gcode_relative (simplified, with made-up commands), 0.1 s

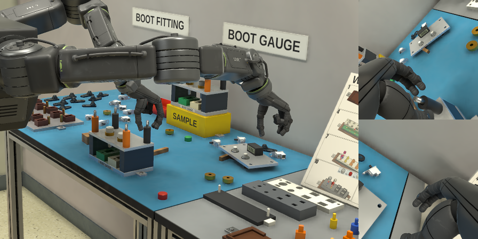R 683 -302 121, 0 0 -100, 98 -19 0, 42, tips 13 12 104, 20 66 106, 5 67 106, -8 34 55, -18 33 50. L 425 -118 123, 2 3 -100, -100 -3 -2, 30, tips 12 -18 104, 20 -60 105, 5 -61 106, -9 -34 52, -18 -34 46. Base. Camera -338 -1383 549, 54 80 -27, 83 -55 4

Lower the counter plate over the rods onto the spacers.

T1 G91 G1 X0.0 Y0.0 Z0.0 A0.0 B0.0 C0.0 S42.5
T2 G91 G1 X6.1 Y6.6 Z10.8 A0.0 B0.0 C0.0 S32.9
T2 M100 (thumb) 0.1 1.9 0.0
T2 M100 (index) 0.0 -3.1 0.1
T2 M100 (middle) 0.0 -1.9 0.0
